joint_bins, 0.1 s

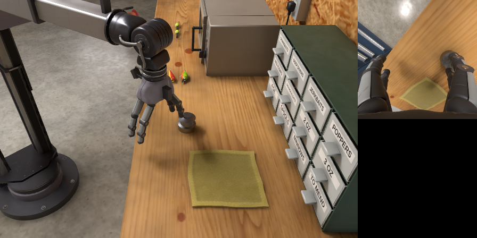R joints -12 194 241 0 -90 -78, 947 183 73, 0 0 -100, 0 100 0, 126, tips 18 -74 147, 18 74 147, -18 74 147, -18 -74 147. Torso joints 889. Camera 1430 -219 608, -54 54 -64, 71 71 0

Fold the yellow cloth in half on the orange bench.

128 128 128 128 128 128 255 128 128 128 128 128 128 128 128 128 128 128 128 128
